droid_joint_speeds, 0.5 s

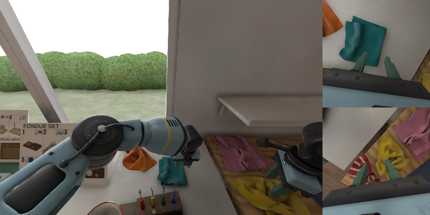R joints 127 81 -99 130 90 -88 -9, 381 -364 193, 10 0 -100, 84 -54 8, 50. L joints 119 -14 -119 60 103 -66 73, 526 -107 72, 12 3 -99, 2 -100 -3, 49. Torso joints 430. Base. Head 0 29. Camera 192 0 578, 88 0 -48, 0 -100 0

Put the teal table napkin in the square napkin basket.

[0.01, 0.00, 0.01, 0.00, 0.01, -0.01, 0.00, 0.54, -0.18, -0.01, 0.02, -0.10, -0.15, 0.04, -0.01, 0.56, -0.002, 0.000, 0.000, 0.000, 0.00, 0.00]
